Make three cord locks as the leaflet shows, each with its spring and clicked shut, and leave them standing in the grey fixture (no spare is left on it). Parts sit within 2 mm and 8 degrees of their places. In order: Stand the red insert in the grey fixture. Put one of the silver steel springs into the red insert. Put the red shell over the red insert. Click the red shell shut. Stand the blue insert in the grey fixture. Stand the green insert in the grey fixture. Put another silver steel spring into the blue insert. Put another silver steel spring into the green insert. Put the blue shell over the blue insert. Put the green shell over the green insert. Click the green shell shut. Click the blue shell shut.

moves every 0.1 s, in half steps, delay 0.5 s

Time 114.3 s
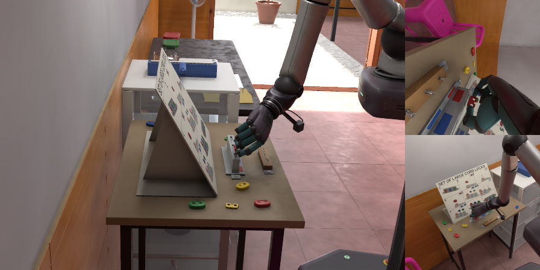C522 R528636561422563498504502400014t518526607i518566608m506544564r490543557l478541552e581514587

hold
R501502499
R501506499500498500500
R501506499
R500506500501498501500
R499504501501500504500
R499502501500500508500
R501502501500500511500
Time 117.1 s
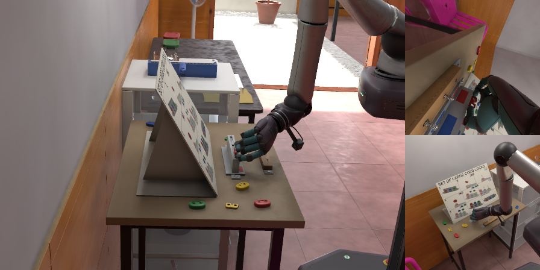C522 R528638560409542497504503400016t518526606i517567608m506545564r490543556l478542551e576525581

R506498500i500501500
R508496500
R513494501
R514488503t501501499
R511482503r500500501l500500501
R510478501t499501500m500499505r500500503l500500503
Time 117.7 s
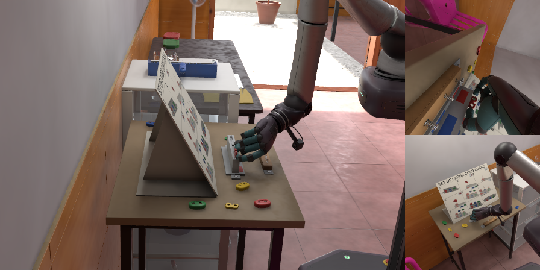C522 R528638560409542497504503400021t517522607i517571608m506545564r490543556l478542551e576525581

R507480501t499500500m500499507r500498506l501498505
R504484501m500499507r500499504l500499503
Rm500500505l501498503
Ri500499500m500500503r500500502l501498503
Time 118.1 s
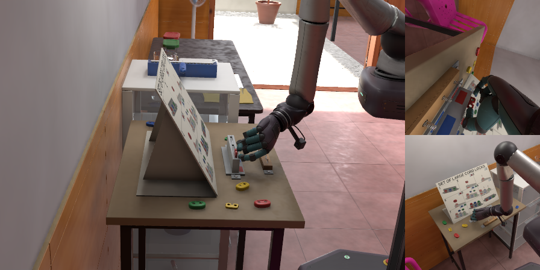C522 R530637560409542497504503400020t518523606i517571608m506545564r490543557l478542551e577523581

Rm500500502
Rr500500502l500500502
Rr500500502
R503498500500502500500t500505500i501495500r500499502
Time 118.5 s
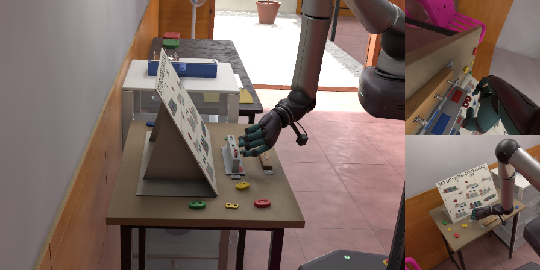C522 R531634560409542497504503400019t517523606i517571608m506544572r490542562l478540556e578521581

R503492500500508497500
R506486500499514493500i500495500r500499501
R508482500500524489500t500502500i500496500
R511486500499532484500
R513488499499538484500t500502500
R514492500497542483500t500503500
